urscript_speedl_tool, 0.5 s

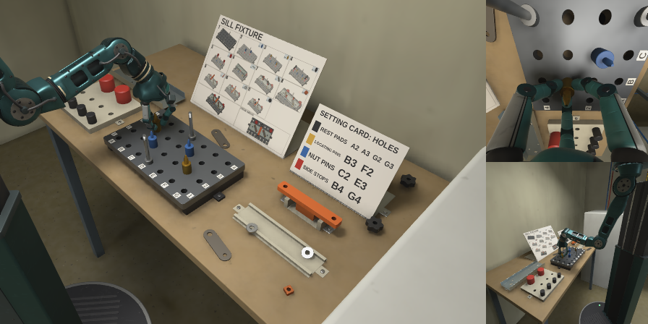R -243 700 980, 0 100 1, -97 1 -26, 18, tips 0 -17 152, 15 9 152, -15 9 153. Base. Camera 776, 1 66 76, 100 -1 0

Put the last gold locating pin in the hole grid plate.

speedl(in_tool([0.000, 0.000, 0.015, 0.00, 0.00, 0.00]), a=5)
rq_move(250)
set_thumb([0.000, 0.000, 0.000])
set_index([0.000, 0.002, 0.002])
set_middle([-0.002, -0.002, -0.001])
set_base([0.000, 0.000, 0.000])
